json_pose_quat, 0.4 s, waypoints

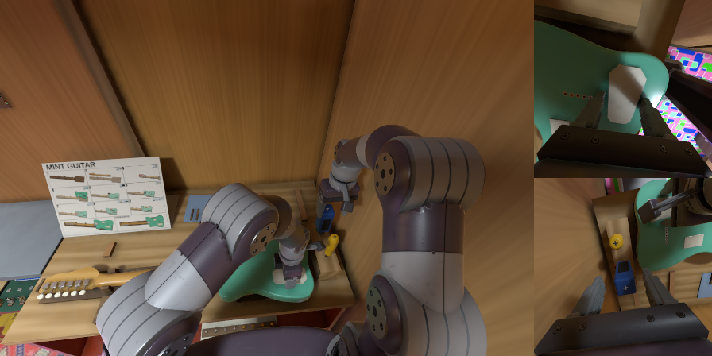R 431 -251 254, 1 0 -100, 0 100 0, 66. L 323 -108 88, 0 0 -100, -100 1 0, 62. Base. Camera 24 -10 810, 71 -7 -70, -10 -99 0
{"right": {"position": [0.431, -0.251, 0.254], "rotation": [0.007, 0.001, 1.000, 0.000], "gripper": 0.066}, "left": {"position": [0.323, -0.108, 0.088], "rotation": [0.000, -0.705, 0.709, 0.001], "gripper": 0.062}, "base": [0.000, 0.000, 0.000]}

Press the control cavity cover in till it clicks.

{"left": {"position": [0.323, -0.108, 0.095], "rotation": [0.000, -0.705, 0.709, 0.000]}}
